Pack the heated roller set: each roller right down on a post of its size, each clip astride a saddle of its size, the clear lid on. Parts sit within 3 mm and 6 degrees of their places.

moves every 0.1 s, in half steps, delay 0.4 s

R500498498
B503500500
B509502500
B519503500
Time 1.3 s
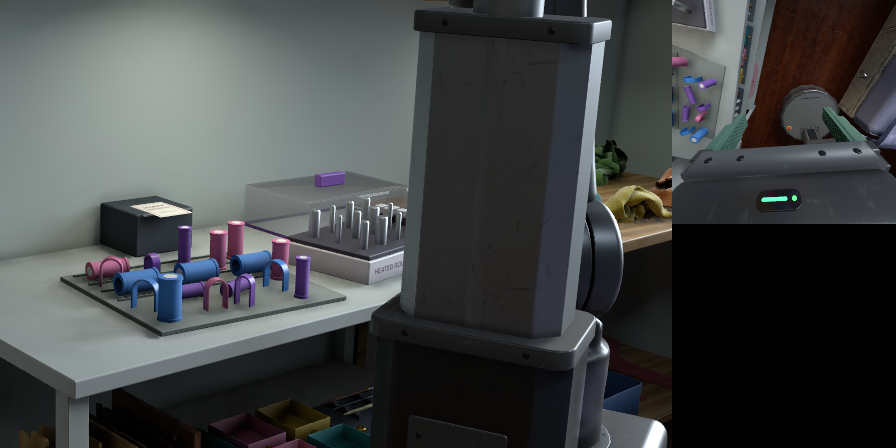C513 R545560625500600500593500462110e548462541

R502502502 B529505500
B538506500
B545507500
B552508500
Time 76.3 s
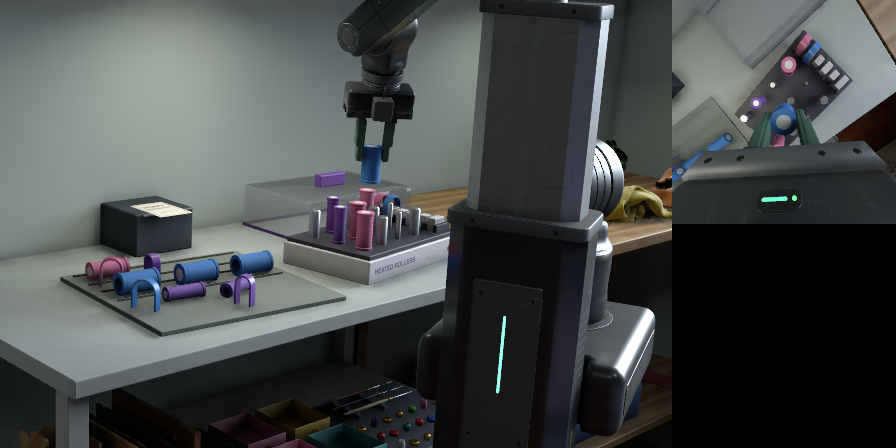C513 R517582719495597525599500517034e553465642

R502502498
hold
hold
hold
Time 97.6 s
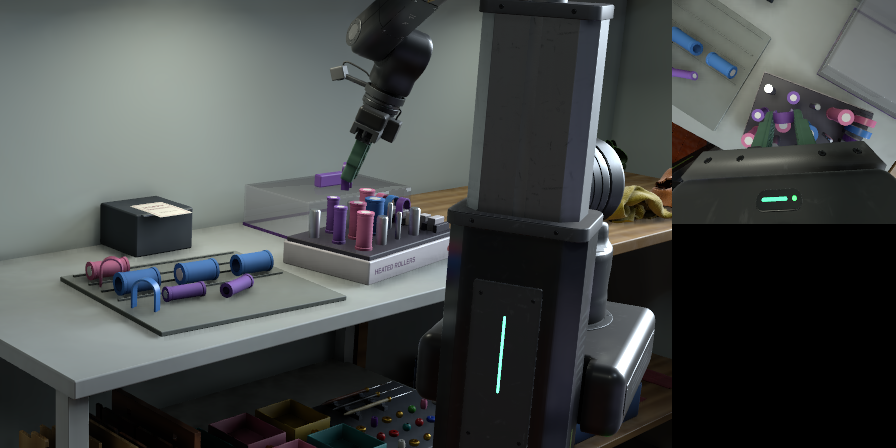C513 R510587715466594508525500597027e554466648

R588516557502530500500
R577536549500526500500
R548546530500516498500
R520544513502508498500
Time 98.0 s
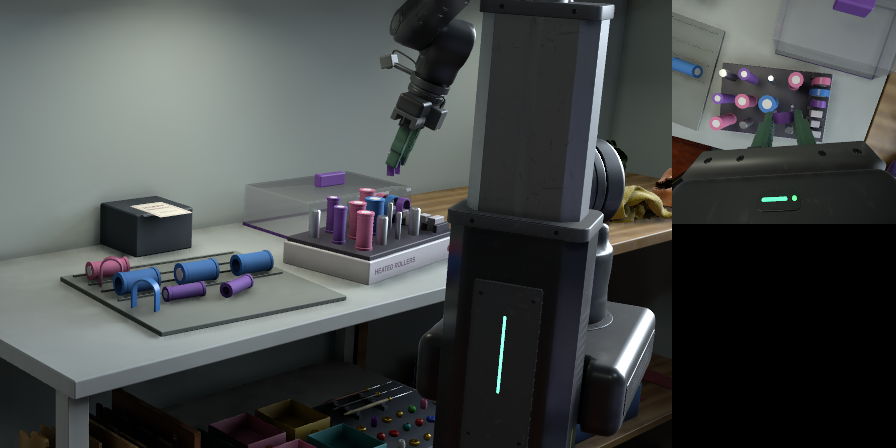C513 R530584729470594516547500588027e561466651

R506534501
R500520498500500500500
R500508498
R500502498
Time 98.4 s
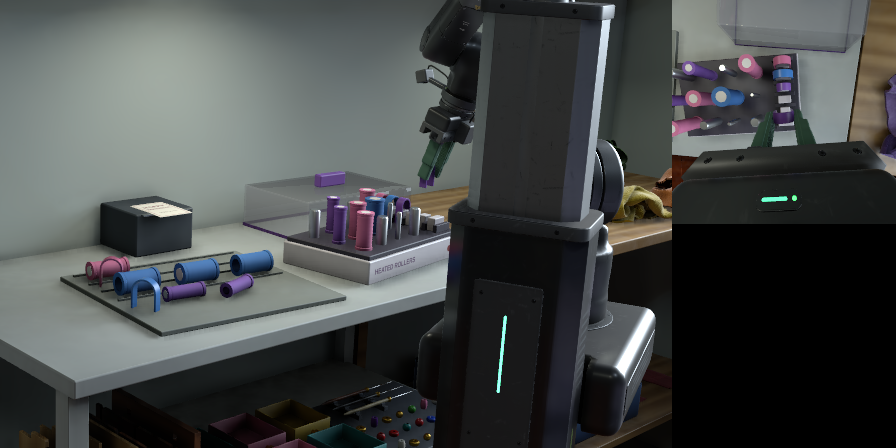C513 R542593737473594520558499581027e562470660

hold
hold
hold
hold
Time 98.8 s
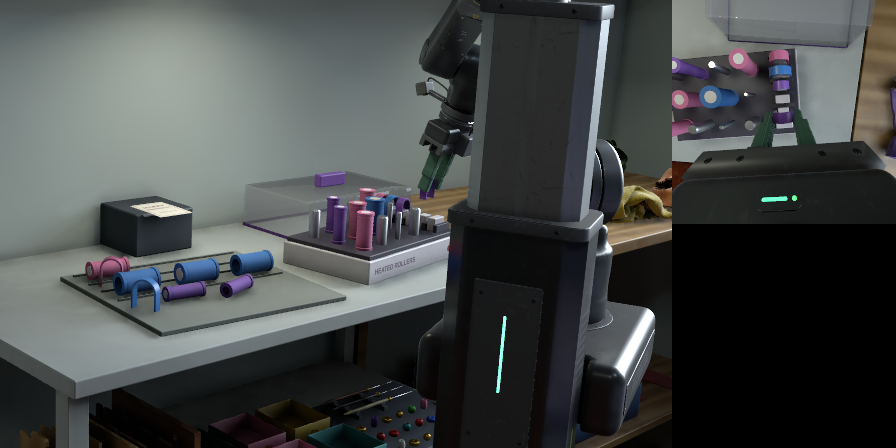C513 R542596737473594520559500581027e562471663

R501496496
hold
R501498496
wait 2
R500510498
R502524498500500502500
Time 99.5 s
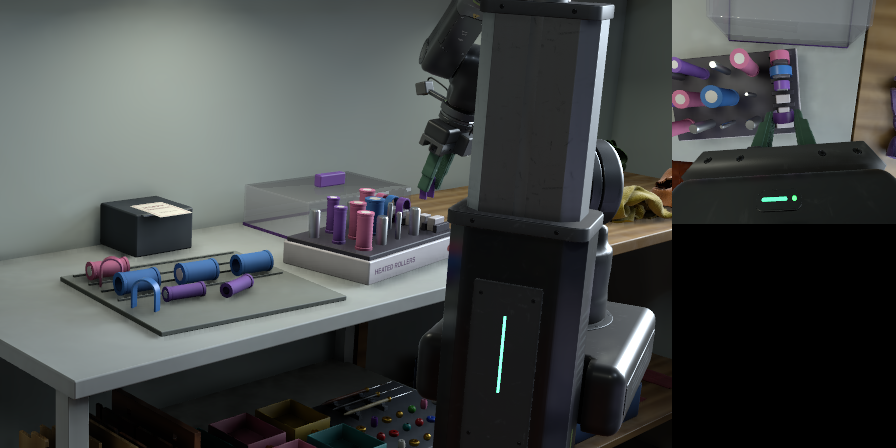C513 R541596736473594520558500581027e562471662

R502532498
R500534498
R500532498
R500528498
R503526496
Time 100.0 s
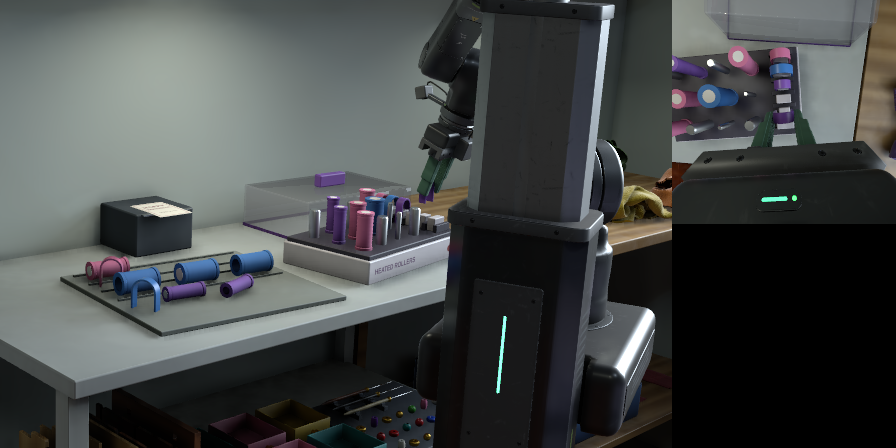C513 R542599736472594520558500581027e561472666

R503530496
R502534498
R500532498
hold
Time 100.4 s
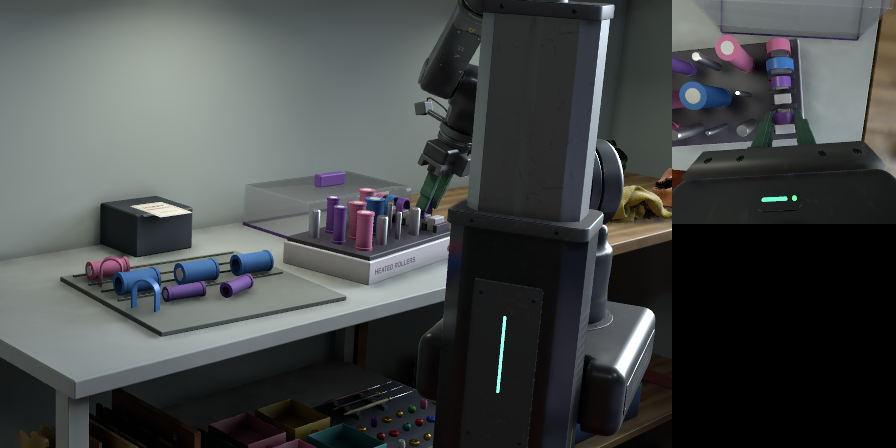C513 R541605736471594521558500581027e560475670

R502516498
hold
hold
R502508498
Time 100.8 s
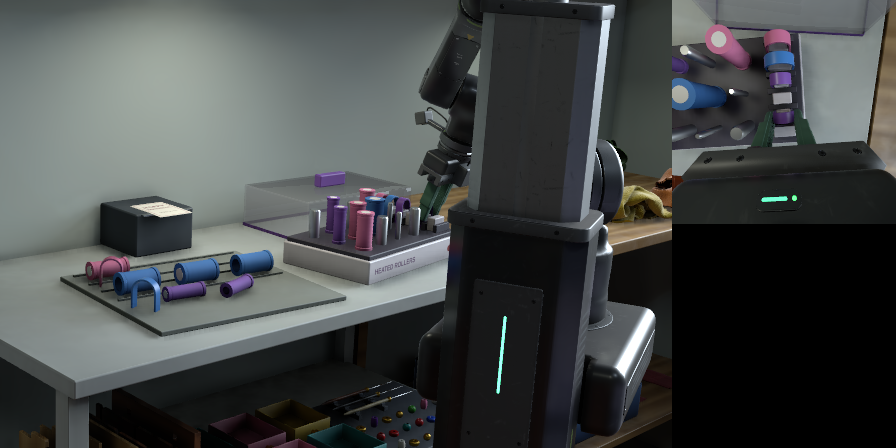C513 R541609736471593521558500581027e559477672

R500502498498502498510
R502500498
R502500498
hold
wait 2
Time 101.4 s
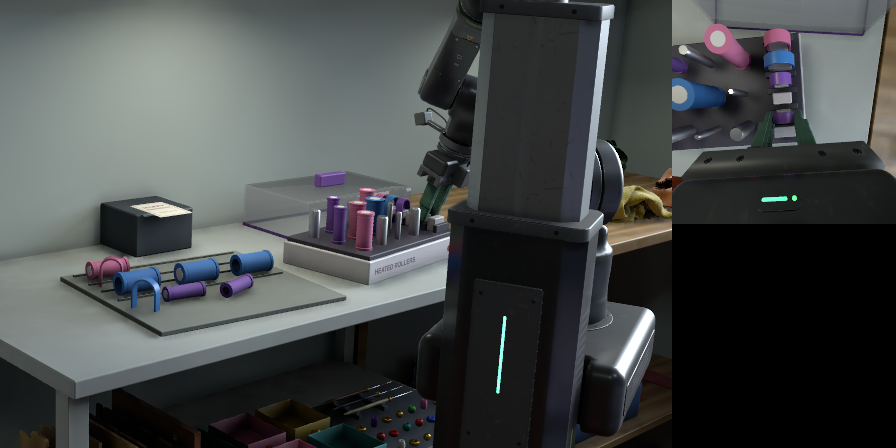C513 R541609736472594521559500581027e559477672

R500470498500504500500
R498440498498510500504
R489422490498520498500
R475422480497528495500
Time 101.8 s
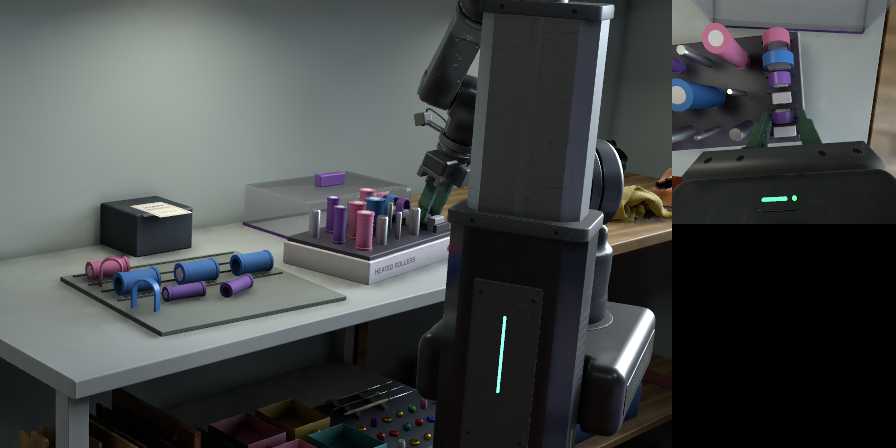C513 R542609736472594520559500581037e559477672

R446442461497528495500
R424470445498524498500
R413492439498520500500
R411500439498518500500
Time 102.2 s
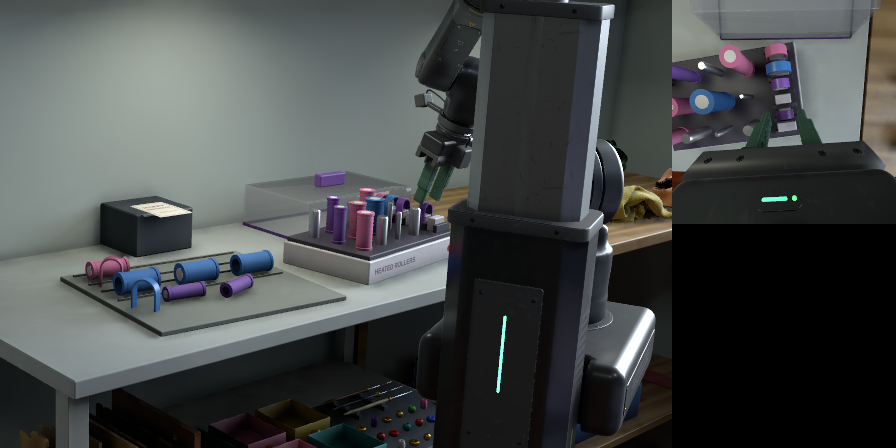C513 R540596735476595522568500574038e560470659

R411504439498516500500
R411506437498514500500
R411508437496512499500
R411506439496514499500
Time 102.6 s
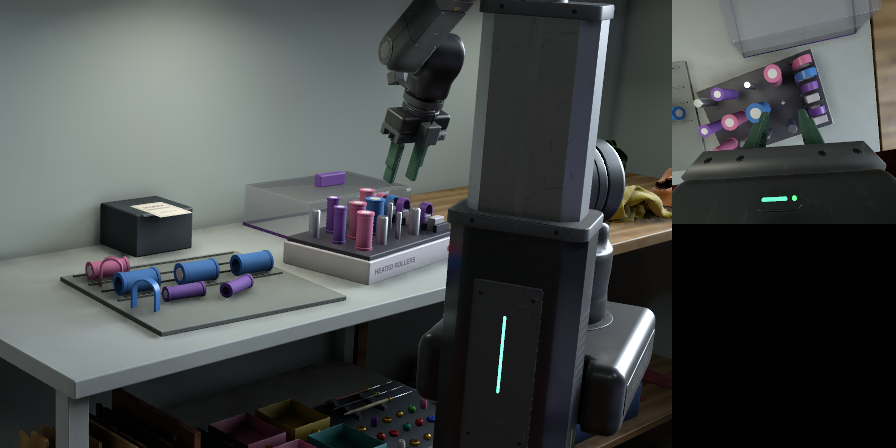C513 R523591724482595524579500561041e553467649

R413506439498514500500
R413506439498514502500
R411506439498514502500
R411506439498514500500
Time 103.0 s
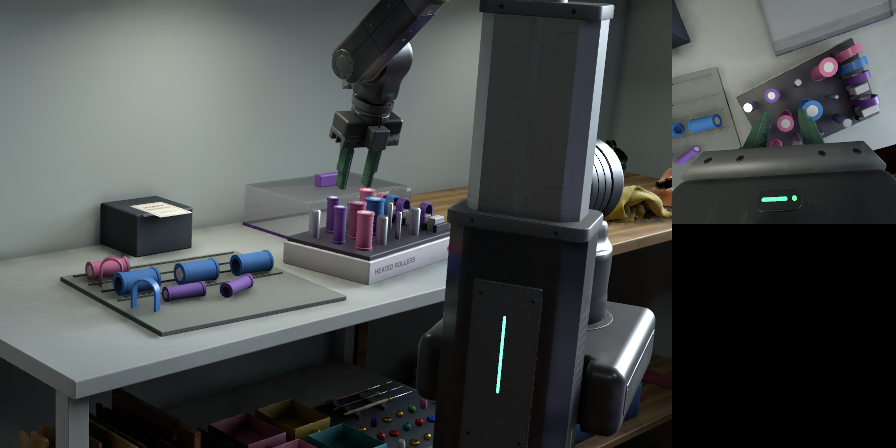C513 R503592710486596524585499552041e543468643

R411506439498512500500
R413506441496512501500
R413506441496514501500
R413506439498514500500
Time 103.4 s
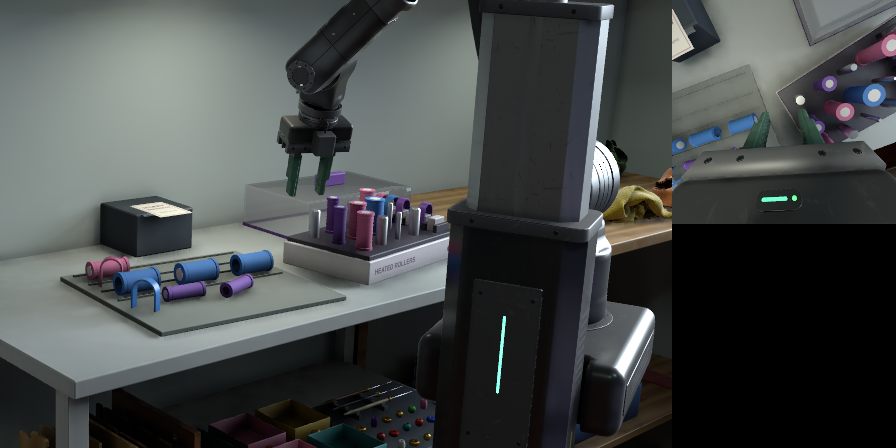C513 R483594696489596524591499543041e533470638

R411506439498514500500
R411506439498514502500
R413506439496512501500
R413506439496512499500
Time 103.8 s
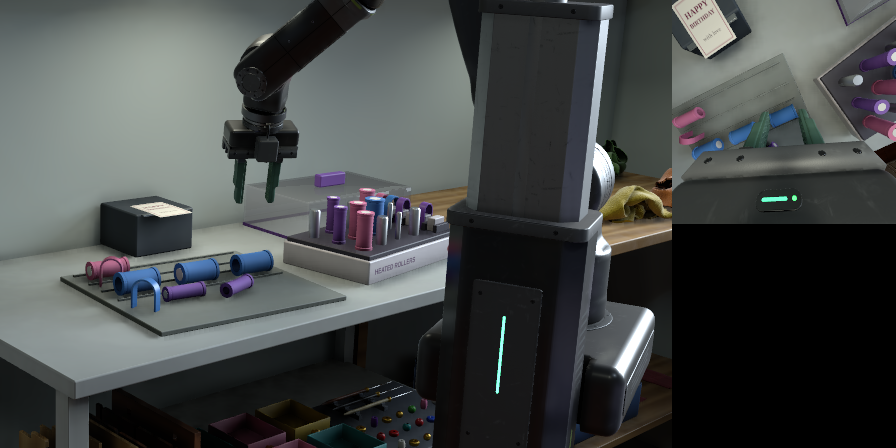C513 R463595683492597523594500533041e522475632

R413508441498514500500
R413512441498514502500
R416522443498512502500
R423530449498510502500
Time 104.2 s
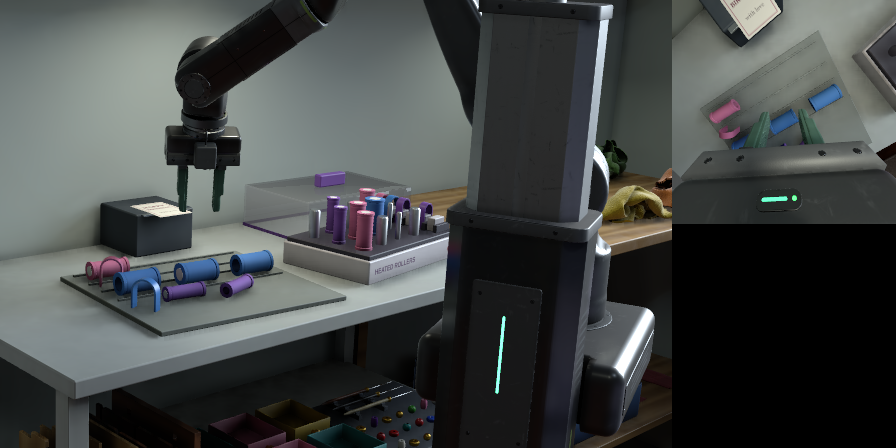C513 R443597669495597522597500523041e510482626

R447536465498508502500
R475536482
R493530495
R500520500
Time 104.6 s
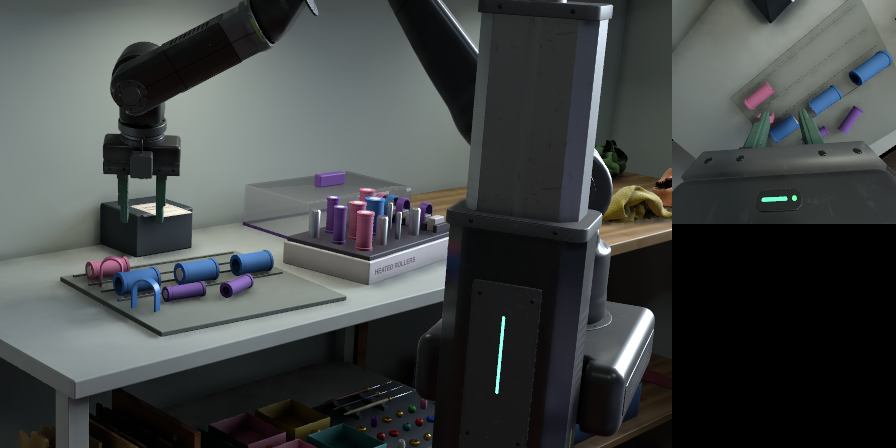C513 R424601656498598522599499513041e497494620

R502510502
hold
hold
R504498501
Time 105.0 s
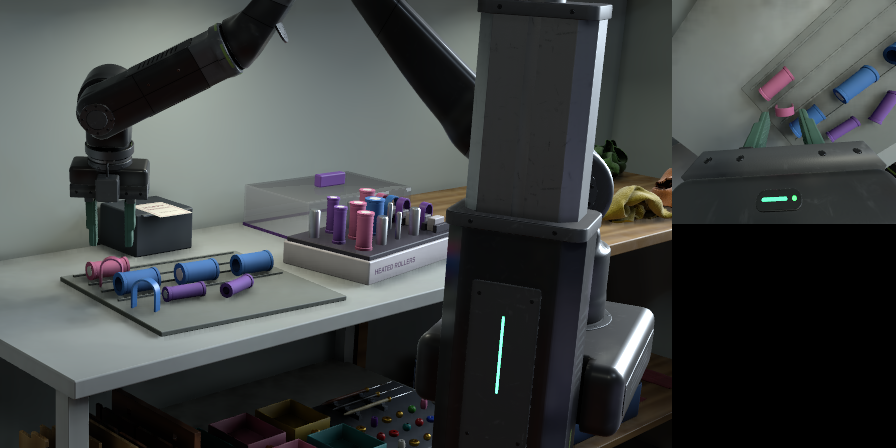C513 R418608652498598521599500510041e493499619

R504500501
R504510503
R504522503
R504532503
R502536500
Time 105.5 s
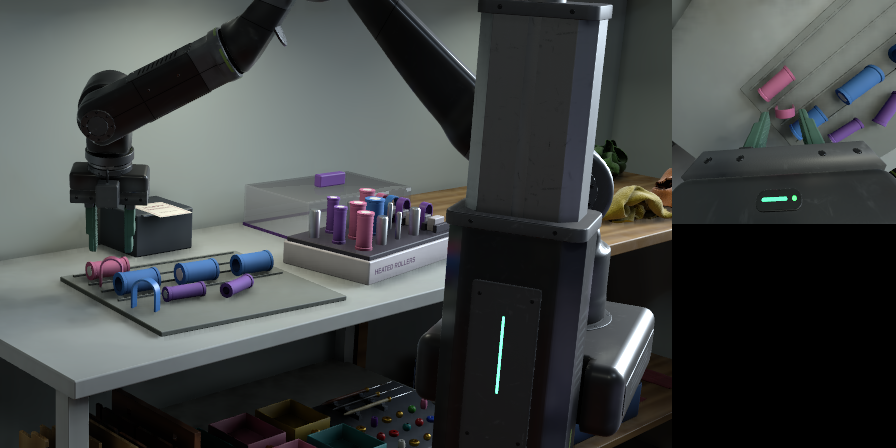C513 R418609652498598521599500510041e493499619

R502530500
R502522500
R502510502
R502502502
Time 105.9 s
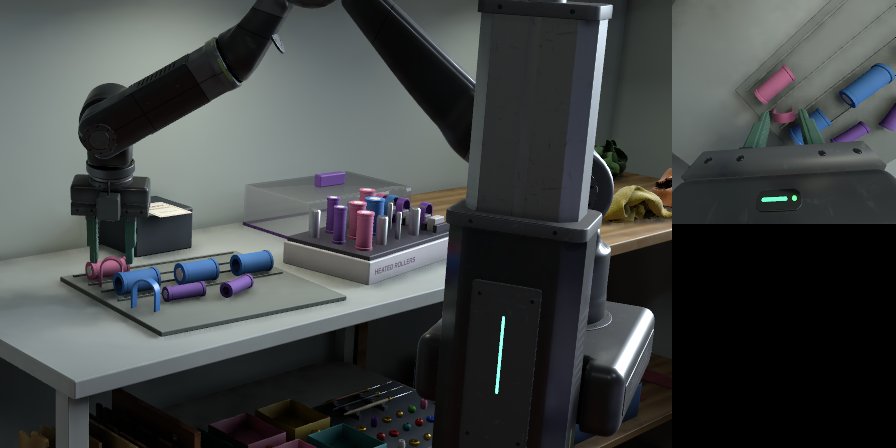C513 R418616652498598521599500510041e490502620

hold
R502498500500500500460
hold
hold
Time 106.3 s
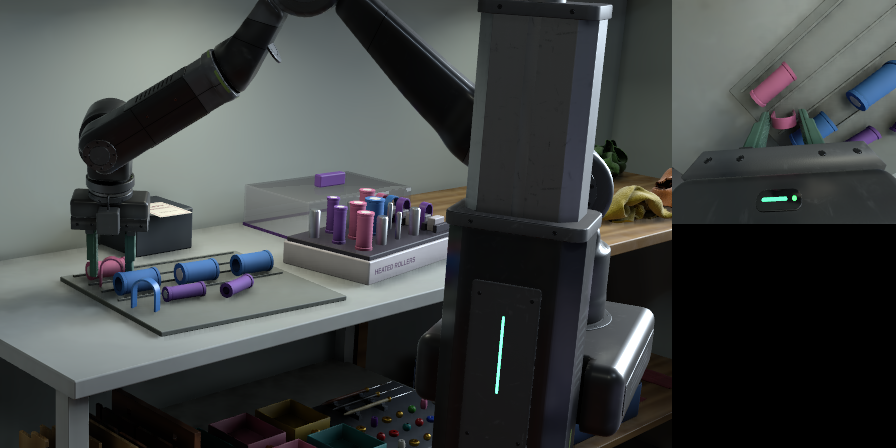C513 R418619653498598521599500510041e489504620

hold
hold
hold
hold
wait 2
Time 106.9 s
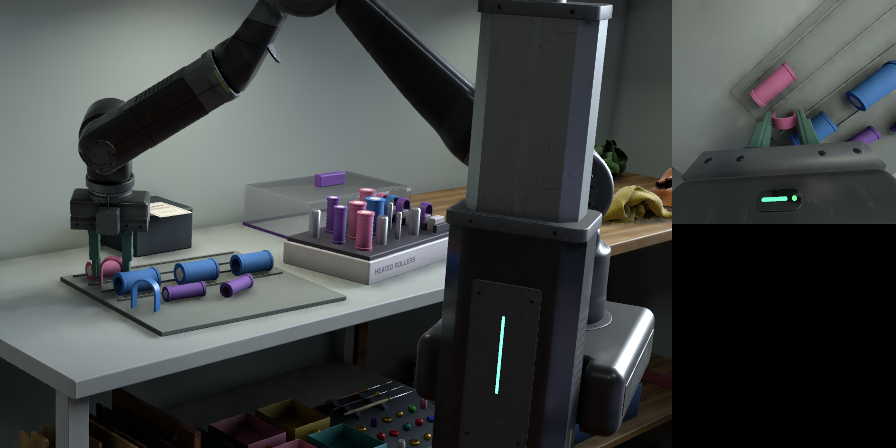C513 R418619653498598521599500510033e489504620

hold
R504498503
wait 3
R518482513500498500500
R538466529500494500500
R562458545498488500500
R576462555498484500500
